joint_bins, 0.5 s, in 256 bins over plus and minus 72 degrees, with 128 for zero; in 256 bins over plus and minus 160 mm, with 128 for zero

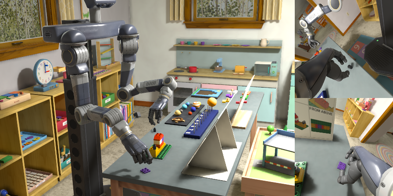R joints -4 10 25 89 14 -62 -1, 518 -267 781, 9 28 -96, 96 -30 0, 27, tips 16 18 106, 16 75 107, 6 43 74, -10 40 66, -21 39 59. L joints -41 -8 53 106 48 -108 -96, 297 155 796, 4 -7 -100, 12 99 -7, 28, tips 15 -25 124, 24 -68 125, 6 -68 125, -10 -40 66, -21 -39 60. Torso joints 591. Base. Camera 1317 -1365 1444, -56 79 -27, 82 57 -3

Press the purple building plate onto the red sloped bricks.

123 129 136 115 130 139 121 72 128 128 128 128 128 128 128 128 128 128 128 128 128 128 128 128 128 128 128 128 128 128 75 128 128 128 128 128 128 128 128 128 128 128 128 128 128 128 128 128 128 128
